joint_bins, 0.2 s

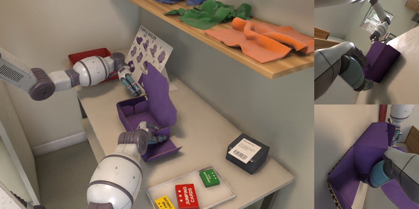R joints 29 29 -50 103 18 -28 -52, 648 25 30, 84 1 -54, 0 100 2, 0, tips 22 48 153, 35 65 154, 7 65 153. L joints 35 25 5 61 102 -103 -118, 656 314 83, 29 -70 -65, 32 71 -63, 56, tips 21 -20 153, 29 -96 154, 6 -96 155. Torso joints 549. Base. Camera 264 -706 779, 36 73 -58, 89 -45 -1

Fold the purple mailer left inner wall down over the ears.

127 128 128 128 127 131 128 0 128 128 128 128 128 128 128 128 128 122 123 127 144 124 136 130 120 128 128 128 129 128 128 128 128 128 128 128 128 128
